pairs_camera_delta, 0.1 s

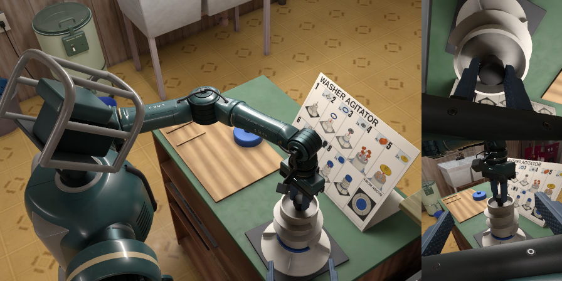R 184 259 944, 8 -67 74, 98 -8 -18, 110. L 231 156 1200, 8 70 71, -59 -54 60, 32. Base. Camera 1202, -8 -70 -71

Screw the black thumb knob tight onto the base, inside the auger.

R: position x=+0 y=+0 z=+0 | L: position x=+1 y=-1 z=+0 rotation rx=+2.1 ry=+19.3 rz=+19.5 grip=-4 | base forward=+0 left=+0 turn_left=+0.0
